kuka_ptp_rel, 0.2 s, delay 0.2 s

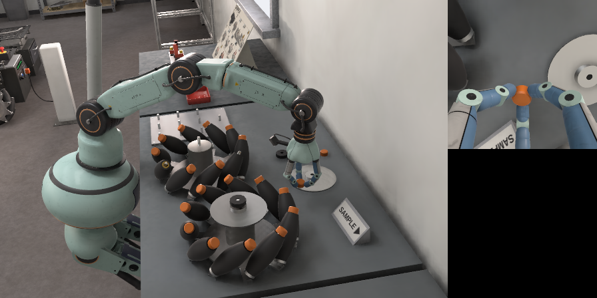R joints 28 48 48 7 79 -56, 554 -294 73, -5 6 -100, 89 45 -2, 20, tips 0 -18 146, 14 8 146, -16 10 146. Torso joints 169. Base. Camera 290 -1462 895, 4 86 -51, 99 -8 -7

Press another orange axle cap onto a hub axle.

PTP_REL {A1 1.83, A2 -5.32, A3 7.97, A4 1.45, A5 1.95, A6 3.17}
GRIP(5.0)
